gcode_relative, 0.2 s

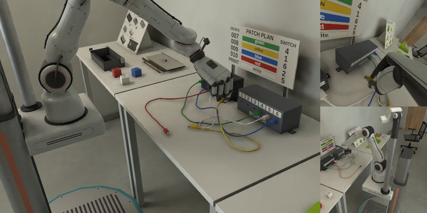R 664 -223 94, 16 1 -99, 30 -95 4, 0, tips 22 51 176, 23 81 178, 10 64 89, -14 61 79, -31 59 72. Base. Camera -31 -1128 663, 36 81 -47, 89 -44 -7

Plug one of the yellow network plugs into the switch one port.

G91 G1 X13.4 Y-0.1 Z-5.8 A0.6 B0.6 C-8.0 S0.0
